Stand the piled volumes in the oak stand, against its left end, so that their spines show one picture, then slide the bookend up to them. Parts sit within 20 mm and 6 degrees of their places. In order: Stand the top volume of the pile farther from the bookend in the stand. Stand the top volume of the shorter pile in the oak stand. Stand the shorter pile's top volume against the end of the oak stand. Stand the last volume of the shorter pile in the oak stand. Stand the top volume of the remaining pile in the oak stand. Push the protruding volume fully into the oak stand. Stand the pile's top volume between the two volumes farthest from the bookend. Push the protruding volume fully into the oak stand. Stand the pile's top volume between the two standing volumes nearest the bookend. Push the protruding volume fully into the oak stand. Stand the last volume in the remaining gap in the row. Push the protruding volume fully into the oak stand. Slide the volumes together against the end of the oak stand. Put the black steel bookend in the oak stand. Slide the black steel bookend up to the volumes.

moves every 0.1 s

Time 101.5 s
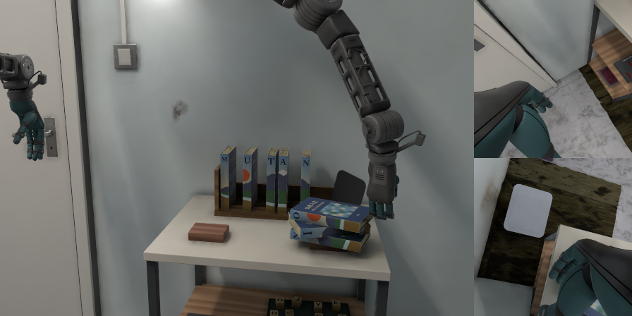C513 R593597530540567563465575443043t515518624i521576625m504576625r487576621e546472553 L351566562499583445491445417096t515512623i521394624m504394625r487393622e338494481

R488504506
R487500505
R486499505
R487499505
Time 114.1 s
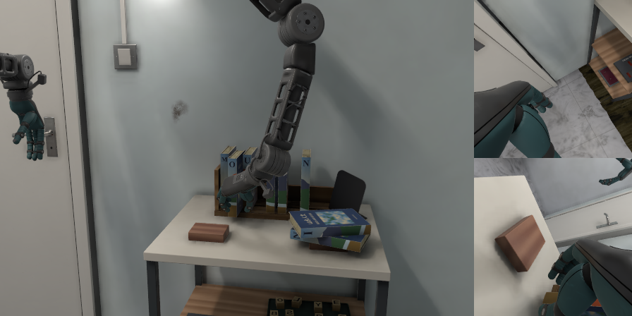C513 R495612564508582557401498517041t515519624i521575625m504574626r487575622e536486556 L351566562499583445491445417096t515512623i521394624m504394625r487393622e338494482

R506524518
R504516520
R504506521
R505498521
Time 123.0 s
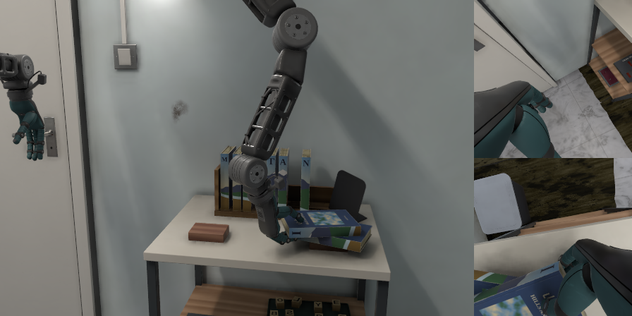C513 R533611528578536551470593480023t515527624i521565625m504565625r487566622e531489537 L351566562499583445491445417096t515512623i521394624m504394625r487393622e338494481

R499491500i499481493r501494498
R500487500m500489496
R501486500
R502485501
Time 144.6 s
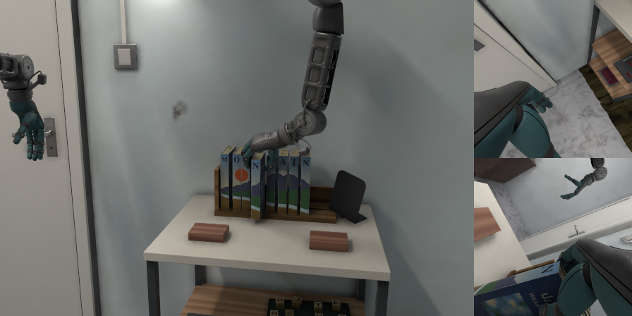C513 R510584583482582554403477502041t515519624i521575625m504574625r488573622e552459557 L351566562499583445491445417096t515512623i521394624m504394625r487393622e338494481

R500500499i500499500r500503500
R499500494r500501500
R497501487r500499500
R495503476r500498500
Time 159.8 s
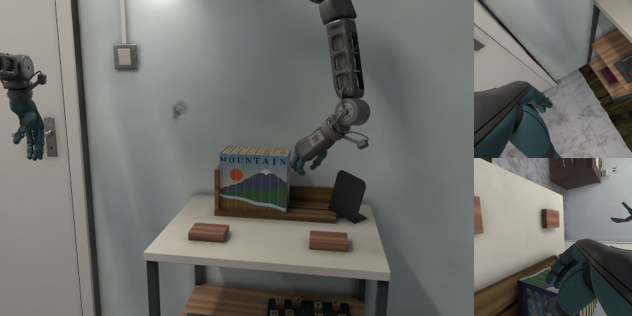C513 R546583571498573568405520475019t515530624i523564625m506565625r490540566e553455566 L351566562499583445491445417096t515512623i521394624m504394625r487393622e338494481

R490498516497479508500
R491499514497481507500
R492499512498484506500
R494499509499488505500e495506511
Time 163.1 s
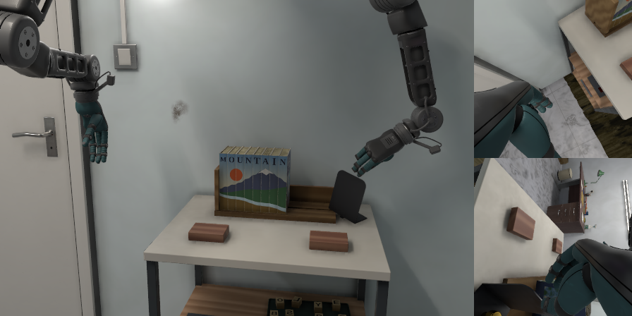C513 R586584571460571558421505439022t515528625i524565625m506565626r490540566e597461564 L399566553499583445491445417096t515512623i521394624m504394625r487393622e386494473

R489521514t500506500i500496500m500495500
R488520515
R490517515t500506500i500496500m500494500
R493512511500500500500t500505500i500496500m500494500
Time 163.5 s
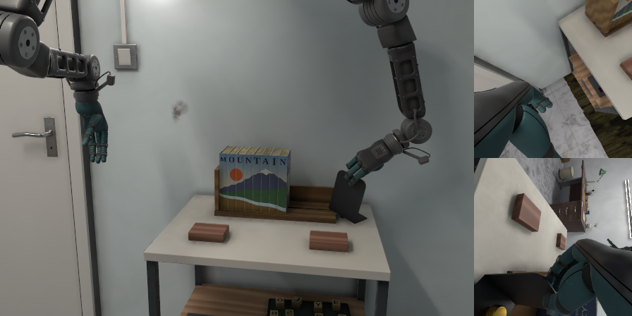C513 R581593578459570559421505438011t515534625i524561625m506560626r490540566e592470566 L399566553499583445491445417096t515512623i521394624m504394625r487393622e386494473

R495508507t500505500i500496500m500494500
R498505503t500505500i500496500m500494500
Rt500505500i500495500m500494500
Rt500500499i500495500
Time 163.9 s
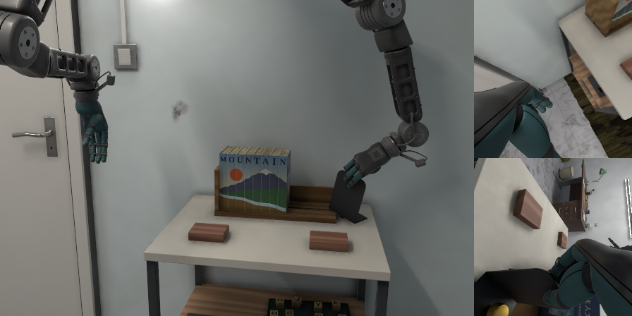C513 R580594580459570559421505438002t515538625i524556625m506553626r490540566e590473566 L400566553499583445491445417096t515512623i521394624m504394625r487393622e386494473

Rt500500499i500495500m500499499
Rt500505499i500499500m500497499
R500500501t501518494i499495497m499492496r500500498
Rt503530488i497490495m499487493r500500497
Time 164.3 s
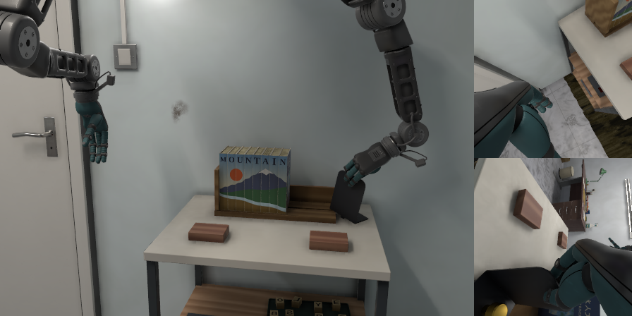C513 R580594580459570559421505438000t515539625i524553625m506553626r490540566e590473566 L400566553499583445491445417096t515512623i521394624m504394625r487393622e386494473

Rt505537481i496485492m498482489
Rt504535482r500500497
Ri497484492r500500497
R500500500
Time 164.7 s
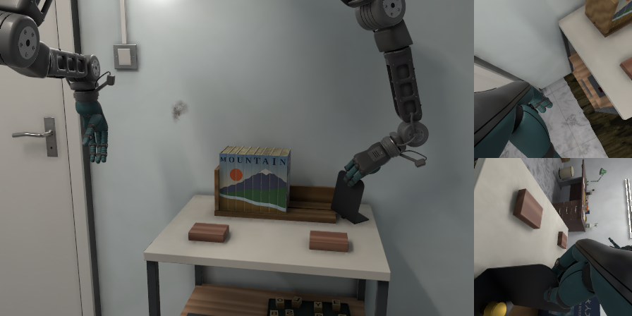C513 R580594580459570559421505438000t516541624i525553625m507552626r490540562e590473566 L399566553499583445491445417096t515512623i521394624m504394625r487393622e386494473

Rr500500497
R501500501499500501500i494486493
R503499503498499502500
R505498504497499504500r500501497
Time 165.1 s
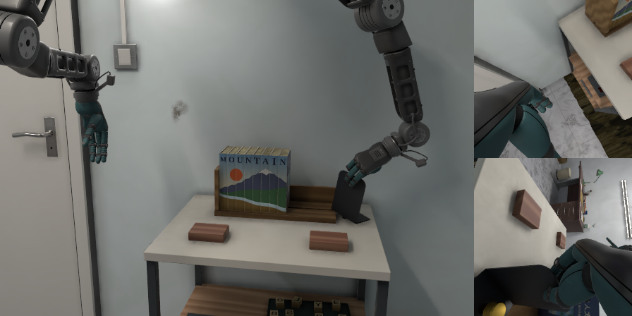C513 R581594581457570557422502438000t516541625i525553625m507552626r490541559e589474566 L399566553499583445491445417096t515512623i521394624m504394625r487393622e386494473

R507497505496499505500
R508495505496498505500
R508493506496498505500i495485493r500501499
R506489505497499504500
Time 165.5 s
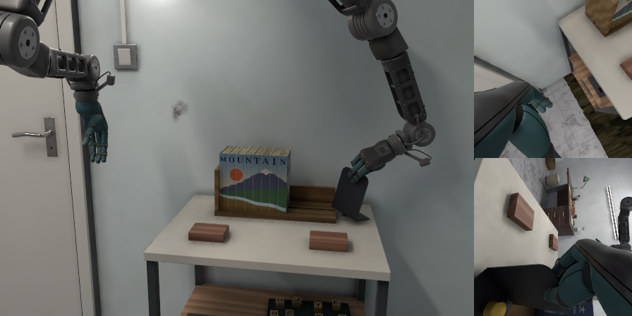C513 R584592582450570551424492436000t515541624i521554625m507552626r490542556e586480566 L399566553499583445491445417096t515512623i521394624m504394625r487393622e386494473

R503486503498500503500
R500484503i500482492r500501499
R495486503
R490490505499504500500
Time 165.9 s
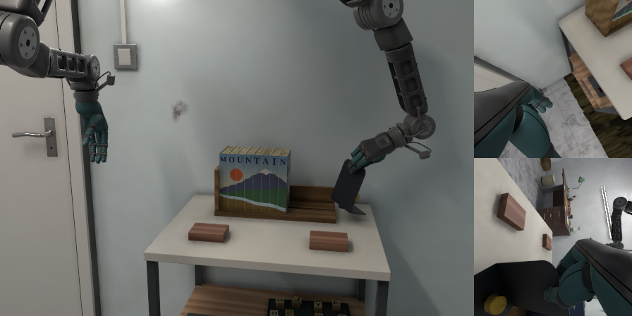C513 R583586584449570551423490437000t516541624i518555625m506551625r490543555e590473568 L400566553499583445491445417096t515512623i521394624m504394625r487393622e386494473

R487494506498508500500
R487497506497513500500
R488498505496516499500t502533482m498484490
R489499504496518499500
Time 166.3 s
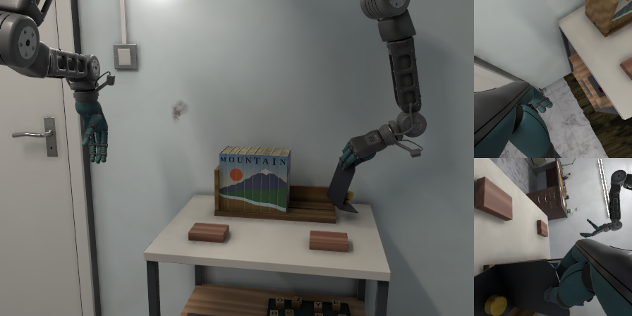C513 R577585586461573556412488454000t515542624i518555625m506551625r490543555e594466568 L399566553499583445491445417096t515512623i521394624m504394625r487393622e386494473

R489499505496518499500
R489499505496518499500
R488499505496518499500
R488499504496518500500t501533483i501481491
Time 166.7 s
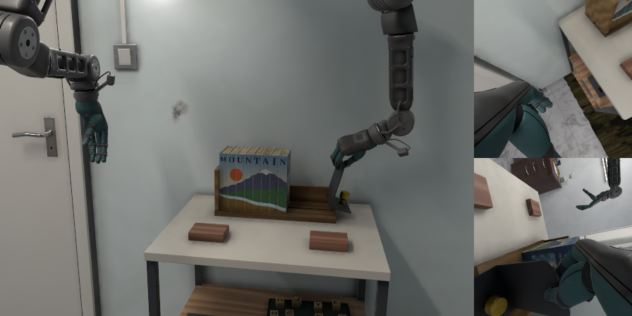C513 R573585589478577560403488481000t515542624i519555625m506551625r490543555e597461566 L399566553499583445491445417096t515512623i521394624m504394625r487393622e386494473

R488500505496518500500
R488500506496518499500
R489499506496518499500t500533482i498483492
R489499506496517499500
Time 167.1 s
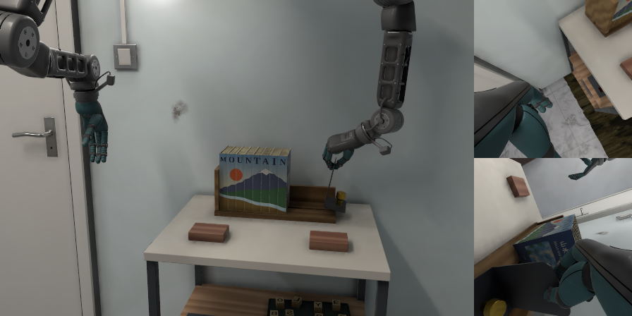C513 R569585591495581558401488508000t515541624i518554625m507551626r490543555e598459564 L399566553499583445491445417096t515512623i521394624m504394625r487393622e386494473

R488499506496517499500
R488499506497514499500i502481491
R490499505498509500500
R493499504499505500500
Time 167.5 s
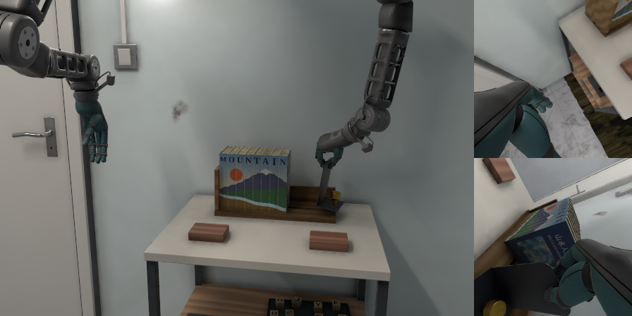C513 R564586594506584555404490526000t515541624i522554625m507552626r490543555e599458563 L399566553499583445491445417096t515512623i521394624m504394625r487393622e386494473

R495499503t500533482i499484492
hold
R499499501i498486494m498482489
Ri497490496
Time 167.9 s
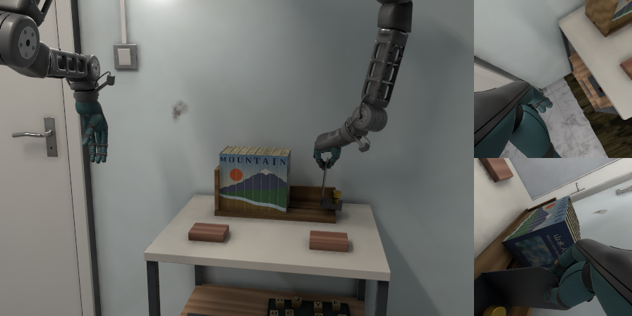C513 R564585594507584554404490527000t515541624i525552624m506552626r490543555e599458563 L399566553499583445491445417096t515512623i521394624m504394625r487393622e386494473

hold
hold
hold
R501502500500500502500
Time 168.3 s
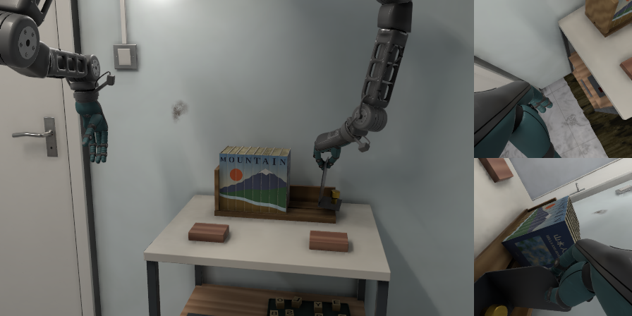C513 R564586594506584554404490527000t514541624i525553625m506552626r490543555e599458564 L399566553499583445491445417096t515512623i521394624m504394625r487393622e386494473

R502504500501500504500
R502505500502499505500
R500505501502498505500
R498504503501497503500
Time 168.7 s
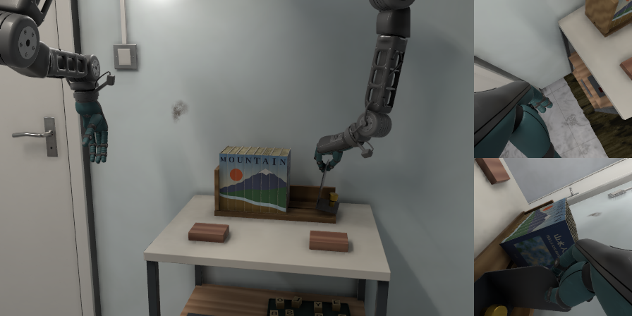C513 R564588595499583556405482525000t514541624i525553625m505552626r490543555e597461564 L399566553499583445491445417096t515512623i521394624m504394625r487393622e386494473

R497502505500495501500i496488495m499482489
R497500505500494500500
R498500505500494500500
R498500505500494500500
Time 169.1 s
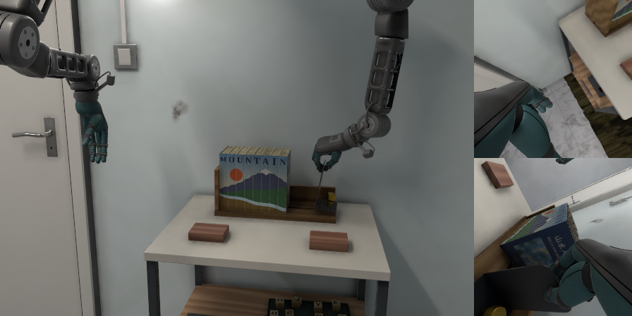C513 R562588596495582556403482517000t514541624i524553625m506552626r490543555e596462566 L399566553499583445491445417096t515512623i521394624m504394625r487393622e386494473

R498500505499494500500t501533483i497487494
R497500505500493500500
R497500505500493500500
R497500505500495500500
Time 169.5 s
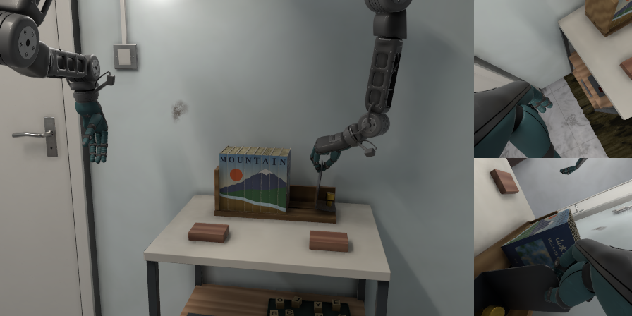C513 R561589599489583555402482507000t515541624i524553625m506552626r490543555e596463567 L399566553499583445491445417096t515512623i521394624m504394625r487393622e386494473

R497500504
R496500500500502500500
R496500497500506500500
R496500495501508500500
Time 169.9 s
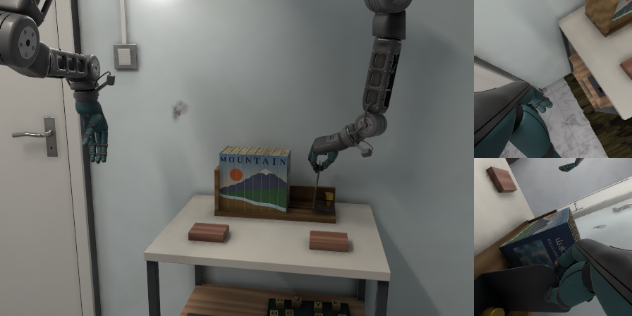C513 R559589598491583555402482512000t515541624i525553625m506552626r490543555e595463567 L399566553499583445491445417096t515512623i521394624m504394625r487393622e386494473

R497501495501507500500
R498501497500504500500
hold
hold
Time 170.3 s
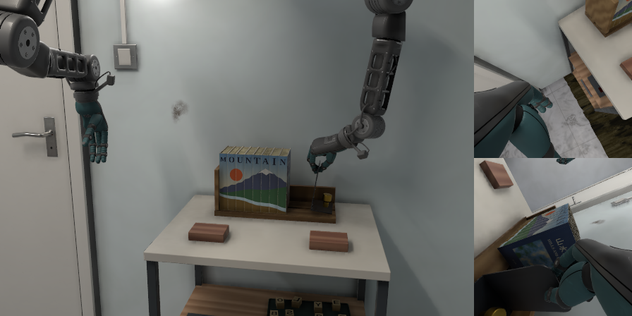C513 R558589597494583556403482516000t514541624i525553625m506552626r490543555e595464566 L399566553499583445491445417096t515512623i521394624m504394625r487393622e386494473

hold
R498500500500500499500
R496501501500500497500
R494502501499500495500
R492503501498500494500
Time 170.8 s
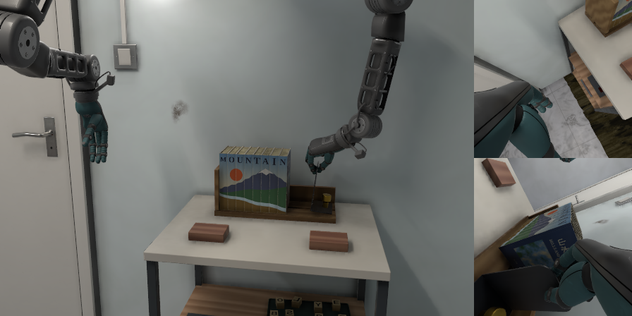C513 R557590598497583556402486516000t514541624i525553625m506552626r490543555e596463566 L399566553499583445491445417096t515512623i521394624m504394625r487393622e386494473

R492503502498500493500t502533482m498481488
R491503502499500494500
R493502501499500495500
R495501500499500497500
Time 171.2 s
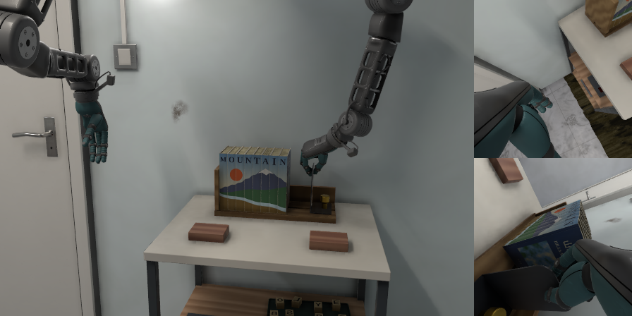C513 R554592598505584554402495517000t515541624i525553625m506552626r490543555e596463567 L399566553499583445491445417096t515512623i521394624m504394625r487393622e386494473

R498500500
hold
hold
hold
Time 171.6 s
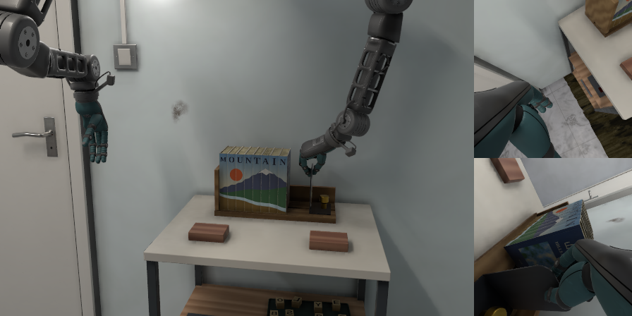C513 R553592598506584554401496517000t515541624i525553625m506552626r490543555e596463567 L399566553499583445491445417096t515512623i521394624m504394625r487393622e386494473

R500500500500500499500
R500501500t502526489i497490496m498485492
Rt500509497i499497499m499495498
R501501500t500499500i500501500m499501500
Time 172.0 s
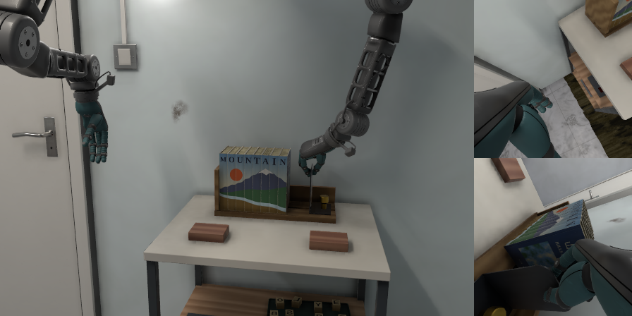C513 R553592599506584554401497517000t515540625i525553625m507553626r490543555e595463567 L399566553499583445491445417096t515512623i521394624m504394625r487393622e386494473

Rt499497500i500503500m498503500
Rt500495500i500505500m500505500
Rt500491499i501511500m500511499r500498504
Ri500509500m500509499r500499505
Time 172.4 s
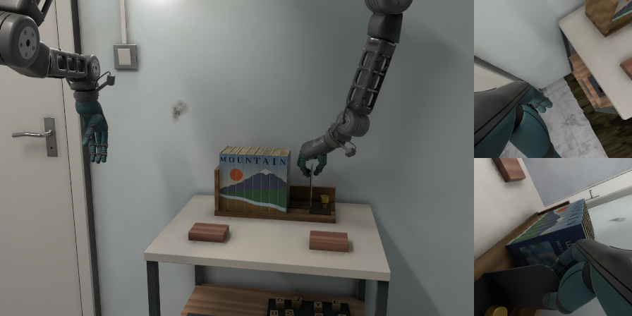C513 R554592598507584554401497517013t515533624i525561625m506561626r490542557e595464567 L399566553499583445491445417096t515512623i521394624m504394625r487393622e386494473

Rt500496500i499503500m500504499r500500507
Rr500499506
Rr500499505
Rr500498503
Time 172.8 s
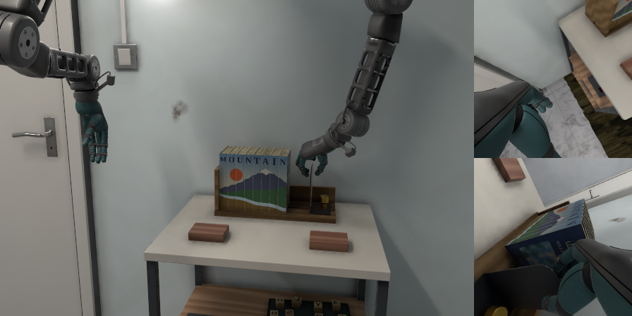C513 R554592598507584554401497517017t515531624i524562625m506563625r490541565e595464567 L399566553499583445491445417096t515512623i521394624m504394625r487393622e386494473

hold
R500499500
R500498500
R500497499
R500491499
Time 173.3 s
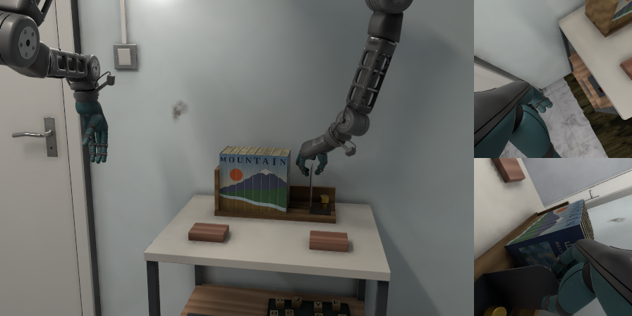C513 R554592598507584554401497517017t515531625i524562625m506563625r490540566e596463566 L399566553499583445491445417096t515512623i521394624m504394625r487393622e386494473

R500484498
R501476496
R502472494
R509473493500499501500
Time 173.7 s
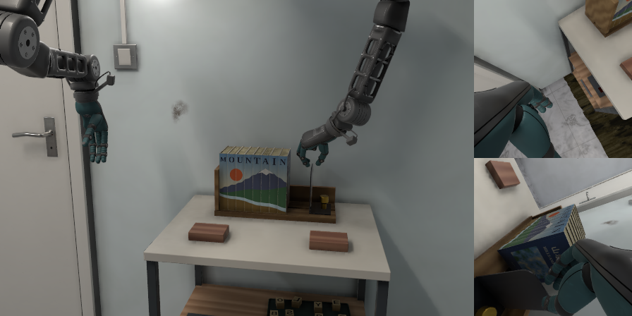C513 R554582597507584553401497517017t515531625i524562625m506563625r490540566e600454564 L399566553499583445491445417096t515512623i521394624m504394625r487393622e386494473

R518479492499499502500
R531490490497498504500
R540502490497497506500
R542516491497497506500
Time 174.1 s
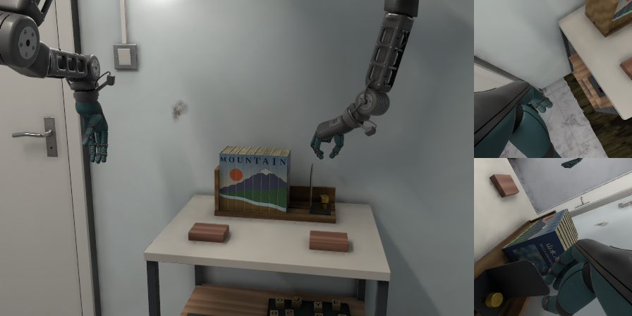C513 R566577593501586551401492514017t515531624i524562625m506563625r490540566e602448561 L400566553499583445491445417096t515512623i521394624m504394625r487393622e386494473

R536528491497497505500
R527537493498498503500
R520540494
R513533495
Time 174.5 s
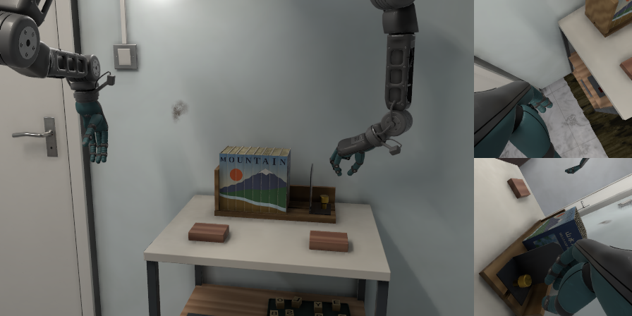C513 R577590590494587548401487511017t515531625i524562625m506563625r490540566e596463564 L400566553499583445491445417096t515512623i521394624m504394625r487393622e386494473

R509522497
R505511499
hold
hold
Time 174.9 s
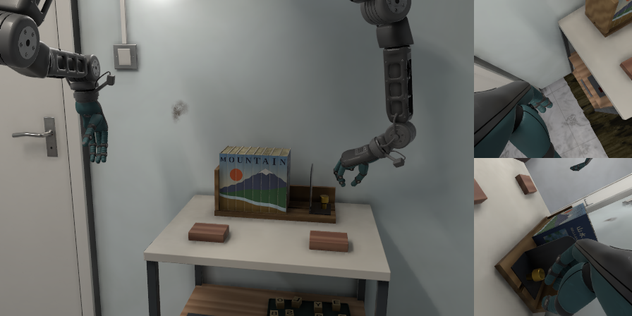C513 R580598589495587548401488511017t515531625i524562625m506563625r490540566e593470564 L399566553499583445491445417096t515512623i521394624m504394625r487393622e386494473

hold
R501506502499500500500
R501514504
R500525506
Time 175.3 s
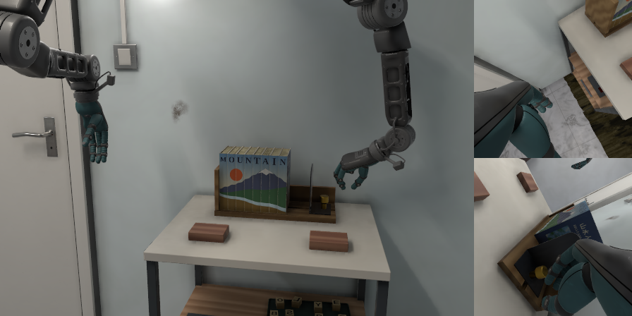C513 R581601590494588548401488511017t515531625i524562625m506563625r490540566e591473564 L400566553499583445491445417096t515512623i521394624m504394625r487393622e386494473

R500532507499500500500
R497531509498500500500
R494525509498501500500
R492516509
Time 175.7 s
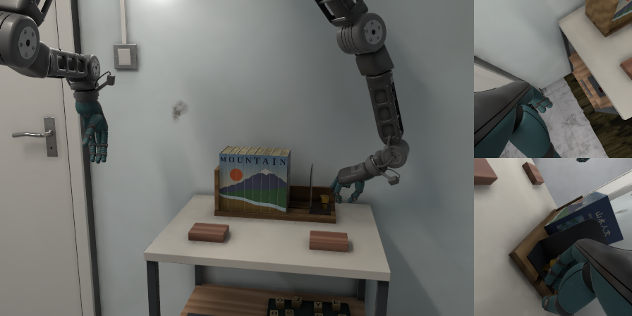C513 R579613593494589546402487512017t515531625i524562625m506563625r490540566e578489563 L399566553499583445491445417096t515512623i521394624m504394625r487393622e386494473

R489509507
R487504506
R484502504499500500500
R481501504
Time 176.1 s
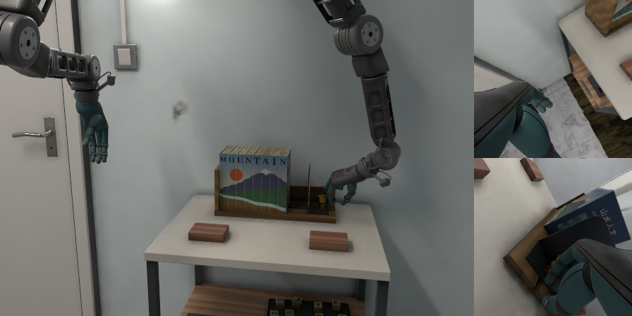C513 R573615596494589545402488512015t515531625i524562625m506560624r490540566e576490564 L400566553499583445491445417096t515512623i521394624m504394625r487393622e386494473

R478501504
R478501504
R479502503m500504502
R480502503
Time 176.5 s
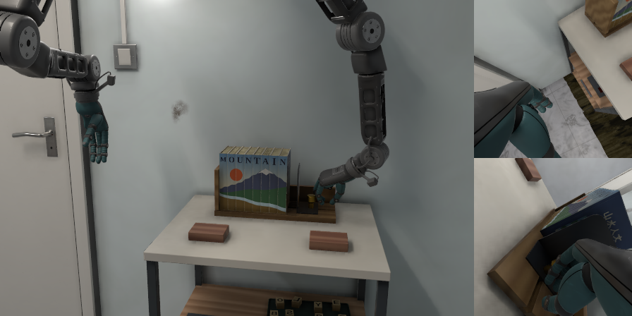C513 R565616597494589545402488512015t515531625i524562625m506560625r490540566e578488567 L400566553499583445491445417096t515512623i521394624m504394625r487393622e386494473

R479502503m500505502
R483501503m500504501
R487500502
R489500502
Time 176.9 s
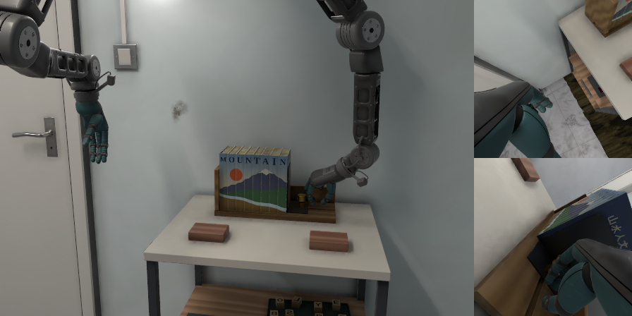C513 R559616598494589545402488512016t515531625i524562625m506561625r490540566e578487568 L400566553499583445491445417096t515512623i521394624m504394625r487393622e386494473

R491501502
R493501502m501505501
R493501501m501507502
R494501501m501509502
Rm501510503
Rm501511503
Rm501512503
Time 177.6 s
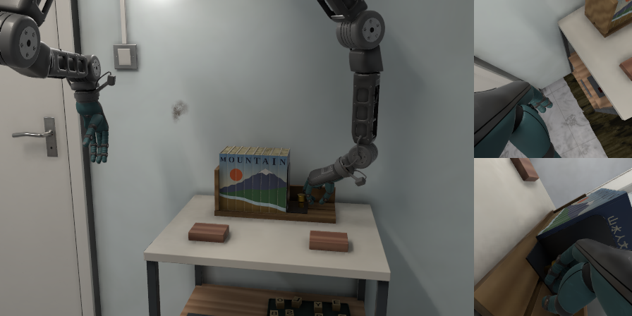C513 R558616598494589545402488512014t515531625i524562625m506558624r490540566e578486568 L400566553499583445491445417096t515512623i521394624m504394625r487393622e386494473

Rm501512503
Rm501513503
Rm501513503
R496501500m501514504
R498500499
R502498496501500500500m500513503
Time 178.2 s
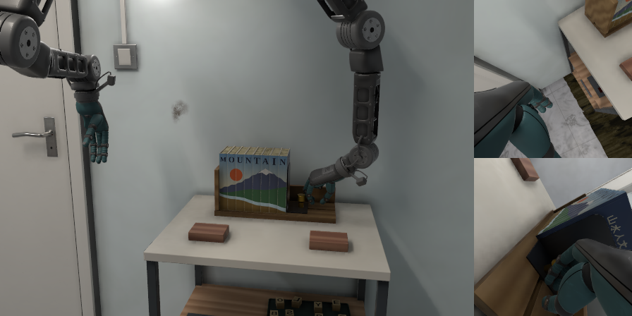C513 R559616598494589545402488512016t515531625i524562625m507562625r490540566e578486568 L400566553499583445491445417096t515512623i521394624m504394625r487393622e386494473

R506495491t500495500i500506500m500517501
R509490483502499499500t500483500i500518500m500528498
R510484476504499499500t500472500i500526501m500538494
R509478467505500499500t501468500i500534500m499534495e522479490
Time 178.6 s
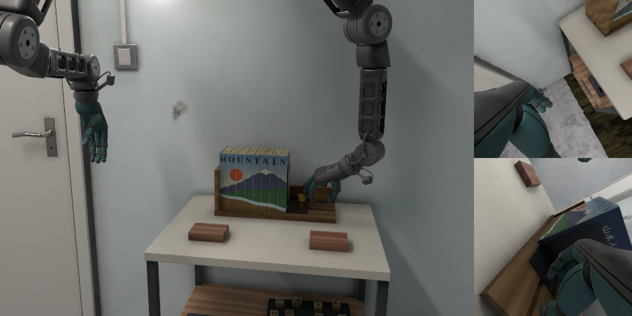C513 R562611592494588548401488511055t515516625i524579626m507593625r490540566e584482566 L399566553499583445491445417096t515512623i521394624m504394625r487393622e386494473

R505473461506500499500t501475499i500525499m500516499
R501469458507500498500t500483497m500502502
R499467456507500498500t500492498i500506498m500496502
R497465455507499499500i500503499m500497501
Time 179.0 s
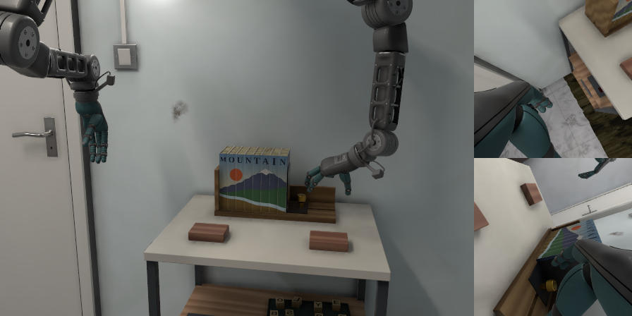C513 R563598574497583556401489511096t515490623i524604625m506608625r490540566e594471560 L399566553499583445491445417096t515512623i521394624m504394625r487393622e386494473

R496463456507499500500
R495466460506500499500
R496472466505500499500
R496480476504499500500
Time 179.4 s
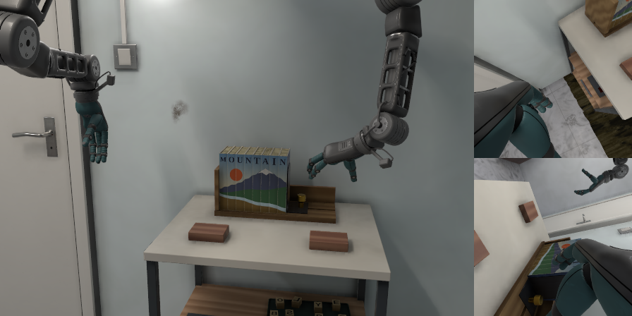C513 R561584558498578563401490510096t515488623i524606624m506607625r490540566e599463554 L399566553499583445491445417096t515512623i521394624m504394625r487393622e386494473

R498487484503499500500
R499494493
hold
R500500500
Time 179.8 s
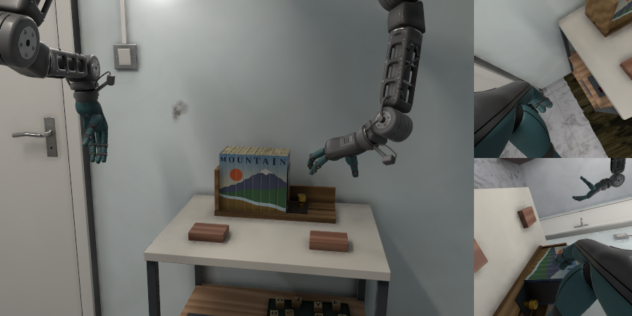C513 R561580553498576565401490509096t515488623i524606624m506607625r490540566e600461553 L399566553499583445491445417096t515512623i521394624m504394625r487393622e386494473

hold
hold
hold
hold
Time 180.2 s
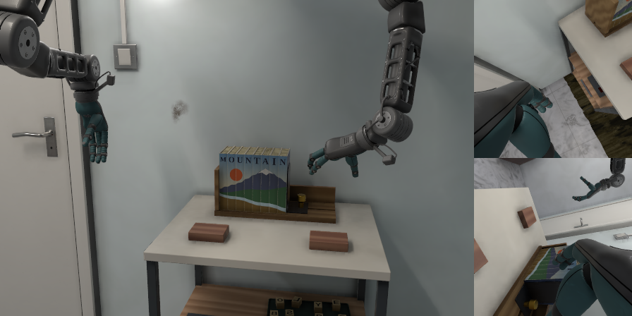C513 R561580553498576565401490509096t515488623i524606624m506607625r490540566e600461553 L399566553499583445491445417096t515512623i521394624m504394625r487393622e386494473

hold
hold
